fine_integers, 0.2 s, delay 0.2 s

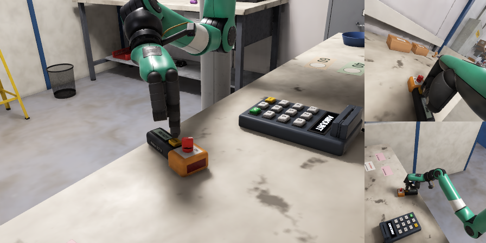R 616 -219 61, 33 10 -94, 94 -2 33, 0, tips 30 54 100, 26 60 154, 9 55 93. Camera 1177 -241 347, -90 7 -44, 9 99 -4
61598,-21874,6141,20866,20739,4649,0,2985,5435,9983,2575,5995,15372,866,5456,9279

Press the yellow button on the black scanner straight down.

61546,-21850,14574,20777,20822,4653,0,2991,5494,9949,2530,5930,15352,864,5455,9267
